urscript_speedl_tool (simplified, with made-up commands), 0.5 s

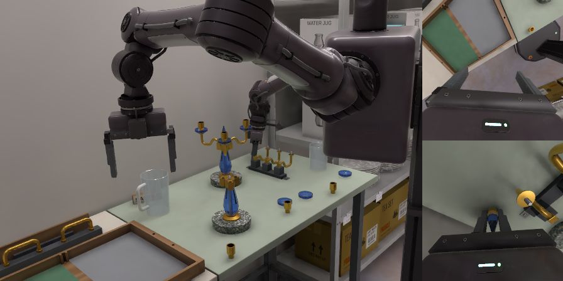R 144 619 1692, -14 99 1, -12 0 -99, 23. L -158 320 839, 0 100 0, 99 0 12, 110. Base. Camera 638, -2 30 95, 100 6 0

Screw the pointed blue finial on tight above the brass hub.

right: speedl(in_tool([-0.011, 0.013, -0.071, 0.00, 0.02, -0.18]), a=5)
right: rq_move(215)
left: speedl(in_tool([0.000, 0.000, 0.000, 0.00, 0.00, 0.00]), a=5)
left: rq_move(0)
set_base([0.000, 0.000, 0.000])
